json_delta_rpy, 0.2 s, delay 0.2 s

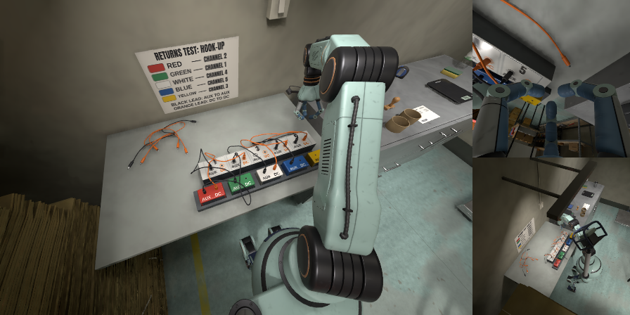R 459 -290 979, -36 -2 -93, 11 -99 -3, 24, tips 0 -20 133, 17 10 132, -17 10 133. Base. Camera 39 189 1503, 51 -17 -85, -31 -95 0

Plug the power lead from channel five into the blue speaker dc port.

{"arm": {"position": {"x": -0.1, "y": -0.3, "z": -0.6}, "rotation": {"roll": 0.0, "pitch": -0.2, "yaw": -0.1}}}
